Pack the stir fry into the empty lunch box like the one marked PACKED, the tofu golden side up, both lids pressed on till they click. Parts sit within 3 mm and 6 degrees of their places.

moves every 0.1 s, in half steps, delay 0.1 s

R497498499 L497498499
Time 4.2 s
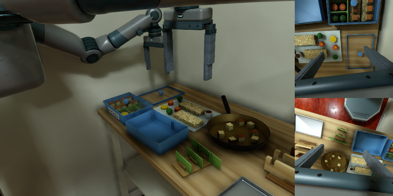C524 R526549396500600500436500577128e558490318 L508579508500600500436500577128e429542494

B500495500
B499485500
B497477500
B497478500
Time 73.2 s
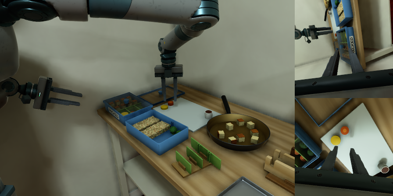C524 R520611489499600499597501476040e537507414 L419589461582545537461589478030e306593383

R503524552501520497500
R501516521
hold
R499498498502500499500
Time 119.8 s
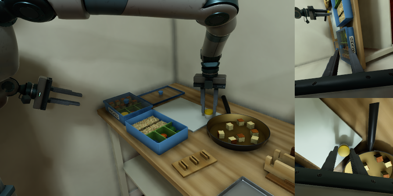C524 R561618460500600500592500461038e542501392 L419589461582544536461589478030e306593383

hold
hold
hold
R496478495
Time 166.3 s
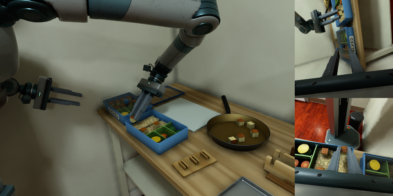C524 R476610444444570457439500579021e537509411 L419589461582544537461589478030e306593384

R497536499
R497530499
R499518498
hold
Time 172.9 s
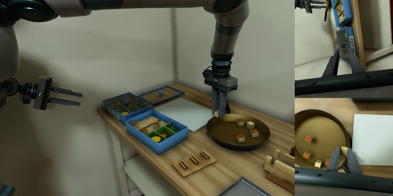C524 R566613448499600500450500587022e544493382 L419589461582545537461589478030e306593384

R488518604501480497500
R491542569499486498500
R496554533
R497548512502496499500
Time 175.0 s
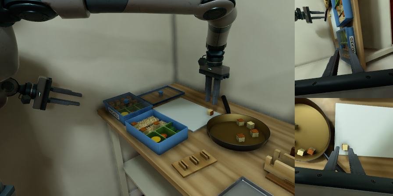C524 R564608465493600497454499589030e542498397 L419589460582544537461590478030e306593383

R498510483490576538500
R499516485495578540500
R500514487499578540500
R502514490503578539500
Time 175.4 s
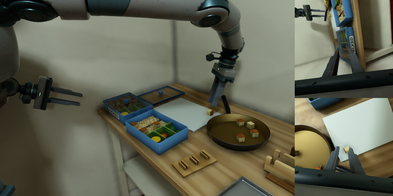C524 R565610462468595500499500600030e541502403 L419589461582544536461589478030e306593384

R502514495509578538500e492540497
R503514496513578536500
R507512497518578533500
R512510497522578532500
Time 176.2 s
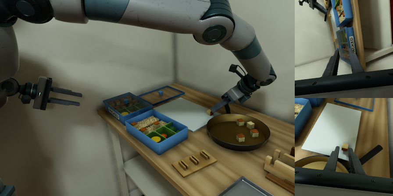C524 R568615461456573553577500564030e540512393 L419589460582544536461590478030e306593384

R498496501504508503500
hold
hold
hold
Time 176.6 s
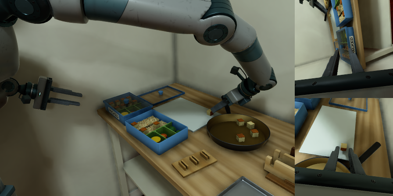C524 R568615461457570557580500560030e541512390 L419589461582544537461589478030e306593384

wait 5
R488510508
R480522518
R475532526
R476530525
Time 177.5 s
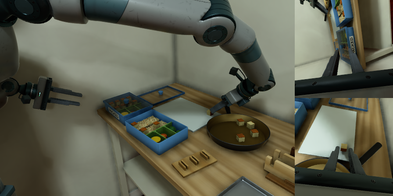C524 R567617463457570557580500560030e540513391 L419589460582544537461590478030e306593384

R485520516
hold
hold
hold
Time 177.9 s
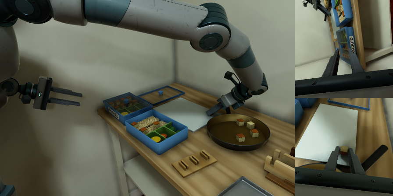C524 R564621466457570557580500560030e539517394 L419589461582544537461589478030e306593384

R496496497499500498497
R497496499499500498496
R497496499
R497498499500500500497
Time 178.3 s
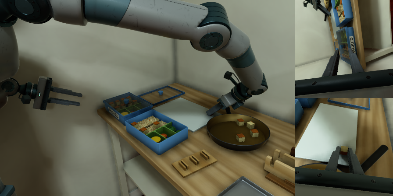C524 R564621466458571556580500560026e539516393 L419589461582544537461590478030e306593384

hold
R496498497500500500497
hold
hold
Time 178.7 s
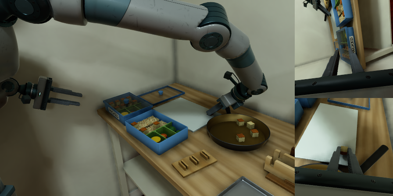C524 R564621466458571556580500560022e539517394 L419589461582544537461589478030e306593384

R499496498
hold
hold
hold
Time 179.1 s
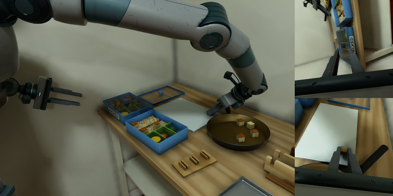C524 R564621466458571556580500560021e539517394 L419589461582544537461589478030e306593384

R495474498
R492454497499502498500
R485444496493510495500
R472450493485518492500
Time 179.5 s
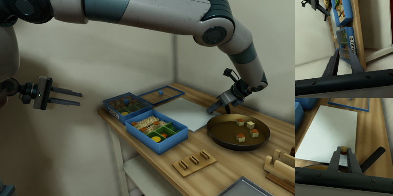C524 R564617466459572556581500559021e540513392 L419589461582544536461589478030e306593384

R464458491481522487500
R462470490481524487500
R462482490481524489500
R463492491480522490500
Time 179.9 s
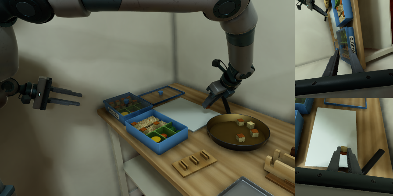C524 R558611465472580552588500548021e544496382 L419589460582544537461590478030e306593384

R463494493480522492500
R463494493479522493500
R464494491480522494500
R464494491480520494500
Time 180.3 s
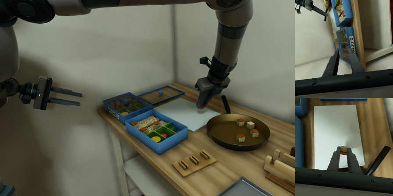C524 R552611464482588545594501535021e544490377 L419589461582544537461589478030e306593384

R464494491480520494500
R464494491479522493500
R459494489475526494500
R450494484471532494500
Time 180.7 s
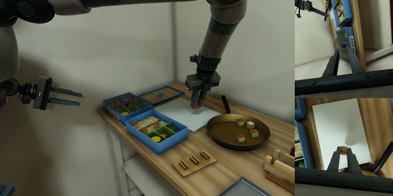C524 R546610462491593535597501523021e544489377 L419589461582544537461589478030e306593384

R440492482464536495500
R430490478458542496500
R420488476453548498500
R413486475450552502500
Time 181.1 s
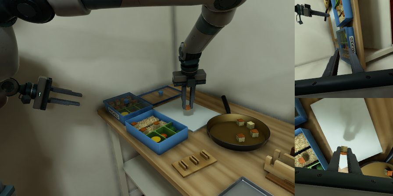C524 R535609459499599514600501501021e544491380 L419589461582544537461590478030e306593384

R407484474447552505500
R403482474447552510500e488550577
R399482475448550516500
R397480476450550520500
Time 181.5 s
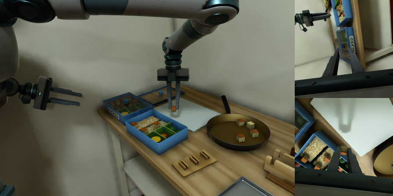C524 R519607455494599484595501469021e543500391 L419589461582544537461589478030e306593384

R394480478451552523500
R392480479454552529500
R393480481457552532500
R396486483461548534500
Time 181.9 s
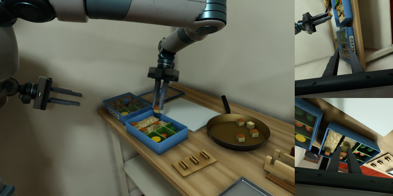C524 R500604451471588462580501440021e540507402 L419589461582544537461589478030e306593383

R405494488466546532500
R427516491476534525500
R455532495485522516500
R476532496
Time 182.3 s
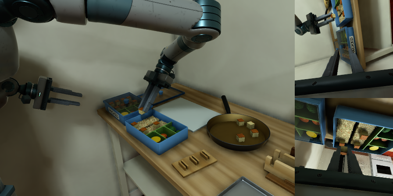C524 R485604450446573457563500422021e538513406 L419589461582544537461589478030e306593383

R490518498497504504500
hold
hold
hold
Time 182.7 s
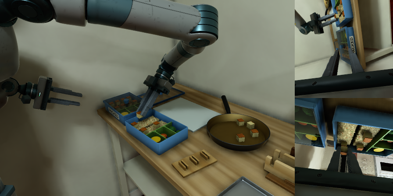C524 R484608450443570457560500420021e536517407 L419589461582544537461590478030e306593383

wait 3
R499498498
hold
hold
R499512498
R500526500
R499538498
R497540499
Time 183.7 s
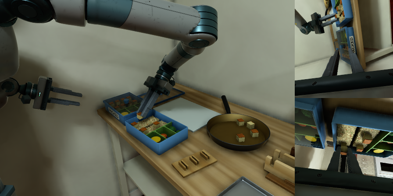C524 R484610450443570457560500420021e536518407 L419589461582544537461590478030e306593383

R497538499
R497530499502500499500
R499518498
hold
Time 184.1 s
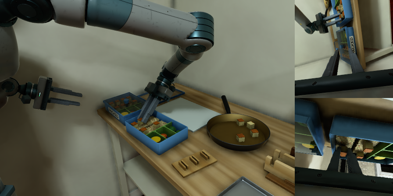C524 R484617450443570457560500420021e534522409 L419589461582544537461589478030e306593383

hold
hold
R497498499500500500508
hold
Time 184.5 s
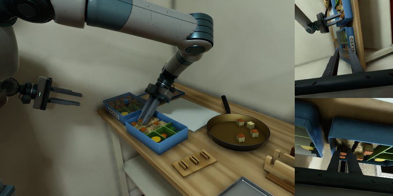C524 R484618450443571457560500420021e534522409 L419589461582544537461590478030e306593383

R497494499
R499476498
R499454498
R505430496501502497500
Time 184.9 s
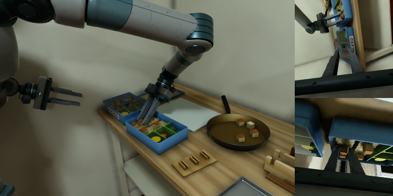C524 R484617450443570457560500420029e534522409 L419589461582544536461589478030e306593383

R514418491503504496500
R542426482506508490500
R573446472511514486500
R602476462513518481500
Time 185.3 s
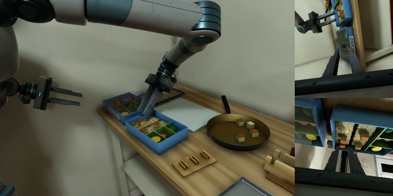C524 R487605449444573460559500419029e538513403 L419589461582544536461590478030e306593383

R614500456514522478500
R621516453515524475500
R624520454514524473500
R626520453513524472500
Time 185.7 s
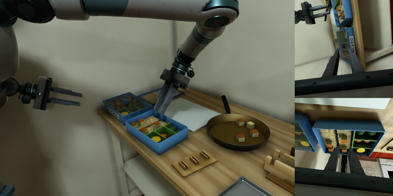C524 R506603442450582473548500412029e543501389 L419589460582544536461590478030e306593384

R627520454512524470500
R626520453512522470500
R628520452510522471500
R628518452509524469500
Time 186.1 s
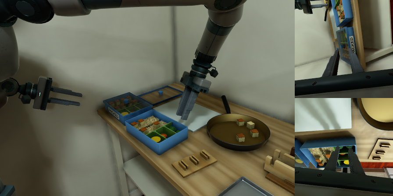C524 R529607434462591486534500406029e544490379 L419589461582544536461590478030e306593384

R628516452509524469500
R629516449507524468500e499476474
R627516450507522468500e499486476
R625516451505522469500e498494483
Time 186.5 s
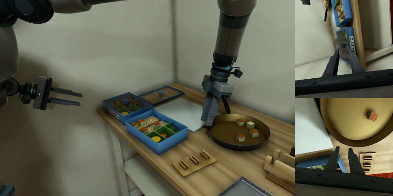C524 R552611425478597496521500402029e544484373 L419589461582544536461589478030e306593384

R621514453503522470500e499496494
R600512459501518475500
R574508469501514479500
R542504482
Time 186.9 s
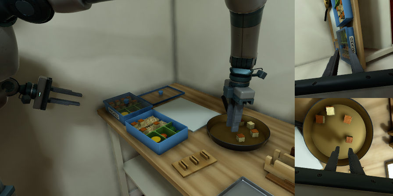C524 R573614417495600499507500400029e543483371 L419589461582544537461589478030e306593384

hold
hold
hold
hold
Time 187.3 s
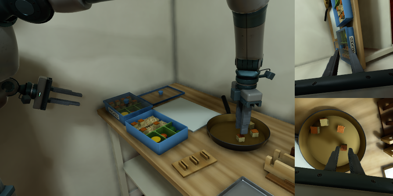C524 R579615415500600500504500400029e543483371 L419589461582544537461589478030e306593384

R499516498500494500500
R499534498500490500500
R499548498500490500500
R499546498
R499530498
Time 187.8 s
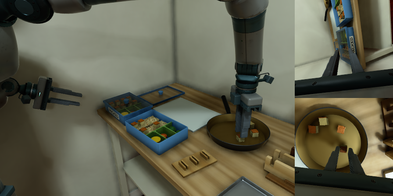C524 R579620415500600500509500400029e544487374 L419589461582544537461589478030e306593384

hold
hold
hold
R497498499500500500497
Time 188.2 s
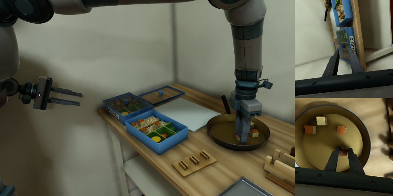C524 R579624415500600500509500400029e544490375 L419589461582544537461589478030e306593384

R497498499500500500496
hold
R497496499502500499497
hold
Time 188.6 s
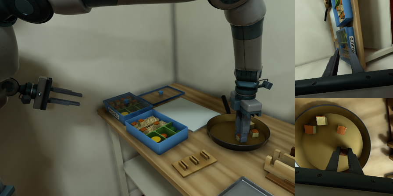C524 R579624415500600500509500400025e544490376 L419589461582544537461589478030e306593384

hold
hold
R499498498
hold
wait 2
